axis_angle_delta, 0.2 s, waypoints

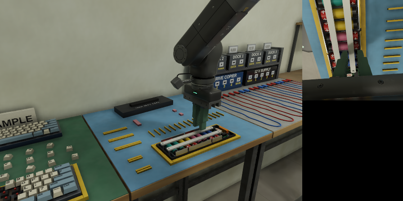R 445 -1 49, 0 0 -100, 100 0 0, 18. Base. Camera 17 410 337, 82 -46 -34, -50 -87 -2

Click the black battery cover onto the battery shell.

position: 3.3 0.2 1.5; rotation: 0.54 0.36 -0.76 0.8; gripper: 3.8
base: 0.0 0.0 0.0
